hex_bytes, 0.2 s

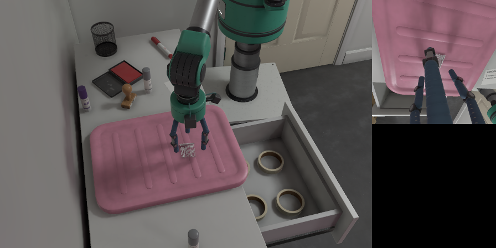R 0 953 765, 1 100 0, -91 1 42, 83. Camera 1952, -1 75 66, 100 1 0

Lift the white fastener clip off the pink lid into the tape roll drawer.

80F82F8177F48007FB5A1
